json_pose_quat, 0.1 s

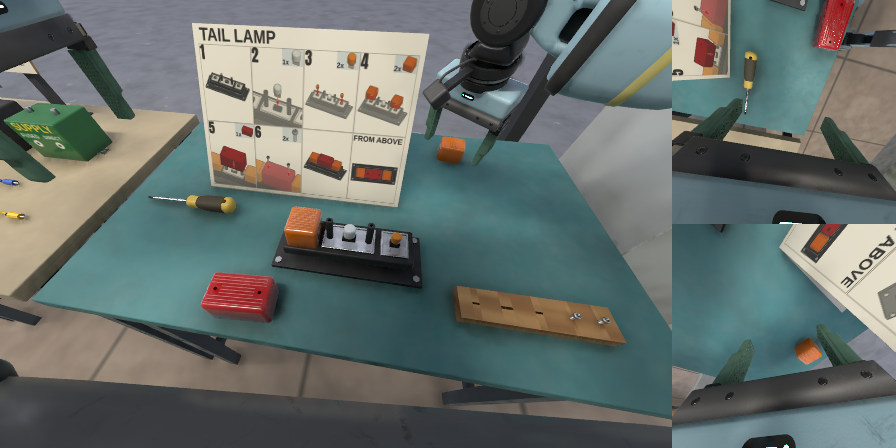R 612 -185 128, 19 -9 -98, 68 73 6, 88. L 437 300 235, 0 0 -100, -100 9 0, 110. Base. Head 4 52. Camera 214 4 383, 61 4 -79, 6 -100 0
{"right": {"position": [0.612, -0.185, 0.128], "rotation": [0.104, 0.366, 0.925, -0.010], "gripper": 0.088}, "left": {"position": [0.437, 0.300, 0.235], "rotation": [0.000, 0.674, -0.739, 0.000], "gripper": 0.110}, "base": [0.000, 0.000, 0.000], "head": [0.063, 0.907]}

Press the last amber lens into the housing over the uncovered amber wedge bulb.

{"right": {"position": [0.662, -0.206, 0.128], "rotation": [0.124, 0.290, 0.949, -0.012], "gripper": 0.085}}
